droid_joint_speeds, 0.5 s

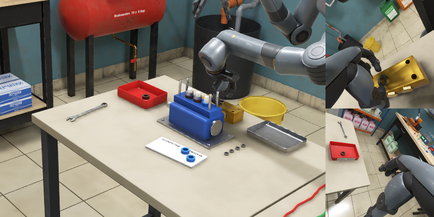R joints 9 10 -18 135 -1 -106 22, 480 -175 263, 0 0 -100, 100 0 0, 96, tips 17 -13 122, 29 106 123, 6 107 125, -18 107 121. L joints 30 47 -50 105 88 -70 -80, 446 91 50, 11 -8 -99, 53 85 -1, 19, tips 17 -21 108, 26 -70 109, 6 -44 75, -13 -41 67. Torso joints 738. Base. Camera 634 1745 787, 0 -90 -43, -100 -3 5

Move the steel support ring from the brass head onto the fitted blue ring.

[0.00, 0.00, 0.00, 0.00, 0.00, 0.00, 0.00, 0.00, 0.000, 0.000, 0.000, 0.000, 0.000, 0.000, 0.000, 0.000, 0.000, 0.000, 0.000, 0.000, -0.01, -0.03, -0.02, -0.05, -0.02, 0.02, -0.03, 0.80, 0.000, 0.000, 0.000, 0.000, 0.000, 0.000, 0.000, 0.000, 0.000, 0.000, 0.000, 0.000, 0.000, 0.000, 0.000, 0.000]
